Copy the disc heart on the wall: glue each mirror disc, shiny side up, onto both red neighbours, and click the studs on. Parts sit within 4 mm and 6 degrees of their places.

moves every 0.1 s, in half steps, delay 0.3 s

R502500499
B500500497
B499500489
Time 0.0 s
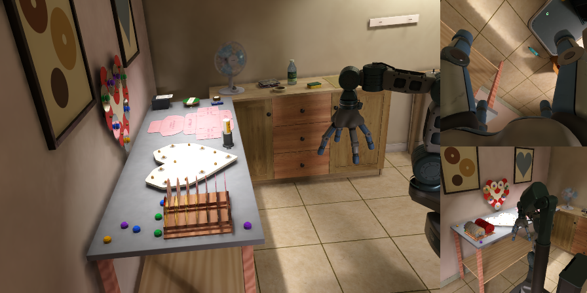C525 R600653557500600500505500400161t500407658i593500658m500593658r407500658e669596531

B498500476
R504502500 B498500463
B497500454
R506500493 B496500447
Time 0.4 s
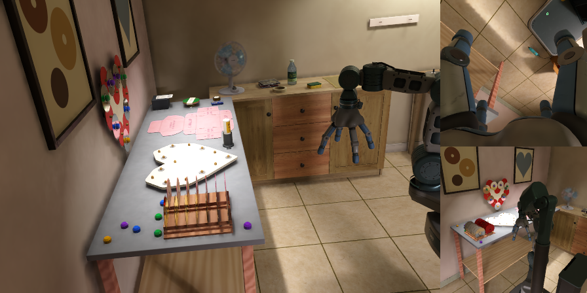C525 R601653559501600500504500400161t500407658i593500658m500593658r407500658e669596531

B496500439
R500500491 B496500433
B495500429
B495500426
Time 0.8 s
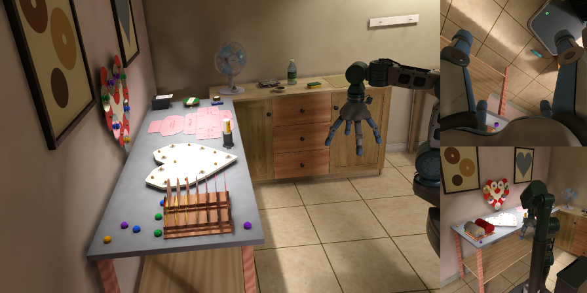C525 R614653574500600499489499401161t500407658i593500658m500593658r407500658e676596534

R502500504 B495500424
B496500423
B496500423
B495501424
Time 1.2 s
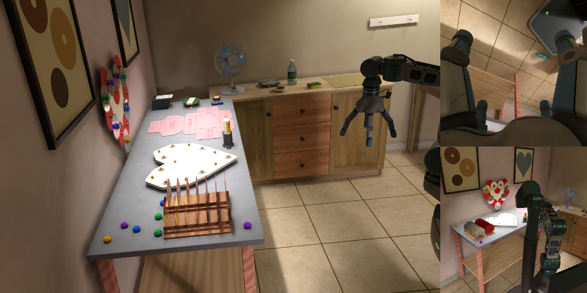C525 R633653589501600500467500406161t500407658i593500658m500593658r407500658e686596539

B495501430
B496500438
B497500447
B497500456
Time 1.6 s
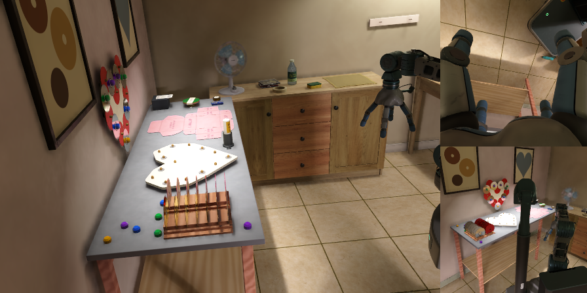C525 R659653603501600500446500416161t500407658i593500658m500593658r407500658e699596541

B498500466
R499502498 B499500477
B499500488
R499504498
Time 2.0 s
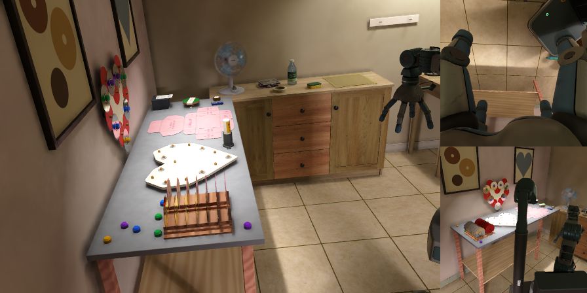C525 R676653608501600500435500424161t500407658i593500658m500593658r407500658e708596540

hold
hold
hold
hold
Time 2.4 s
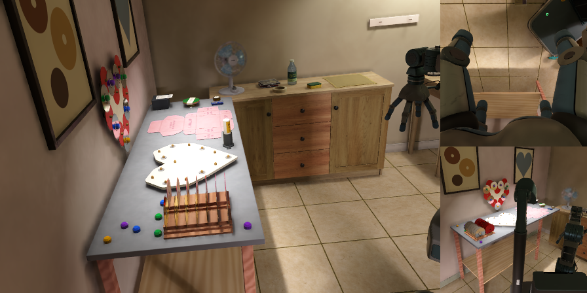C525 R682653608501600500431500427161t500407658i593500658m500593658r407500658e711596540

hold
R504502498
hold
hold
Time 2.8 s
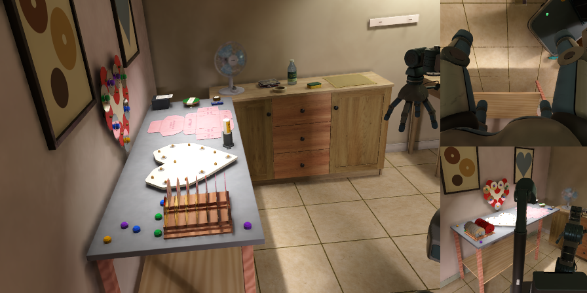C525 R681653609501600500432500427161t500407658i593500658m500593658r407500658e710596540

Rt500503499i500500499m500502498r500500499
Ri485500505r515500505
Rt500505500
Rt500509501i485500505m500498500r515500505
Rt500510501i484500504m500496501r516500504
